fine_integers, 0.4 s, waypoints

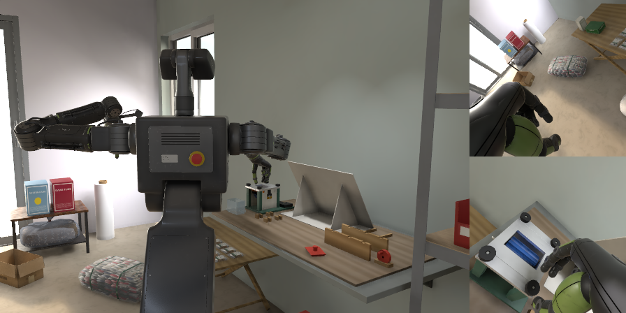R 678 -273 175, 0 1 -100, 65 -76 -1, 36, tips 15 21 124, 24 72 125, 6 73 125, -10 40 66, -21 39 60. L 331 330 352, 0 0 -100, -94 -34 0, 9, tips 15 -29 124, 15 -64 125, 7 -44 74, -10 -40 66, -22 -39 60. Base. Camera -1278 -195 571, 99 2 -14, 3 -100 0
67837,-27338,17475,-29364,-10846,-142,3632,1485,2108,12420,2365,7221,12538,605,7258,12535,-1007,4017,6569,-2118,3905,5979,33061,32979,35189,-25632,18076,0,949,1513,-2949,12418,1541,-6406,12539,665,-4391,7426,-1019,-3996,6563,-2168,-3890,5950,0,0,0

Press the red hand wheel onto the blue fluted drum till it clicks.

67735,-27421,17540,-29367,-10841,-150,3667,1453,2076,12418,2364,7277,12542,618,7298,12538,-1012,4022,6563,-2122,3913,5946,32925,32893,35250,-25631,18081,-8,924,1503,-2970,12414,1535,-6379,12533,661,-4395,7440,-1024,-3990,6567,-2175,-3967,5869,-2393,1222,-1306
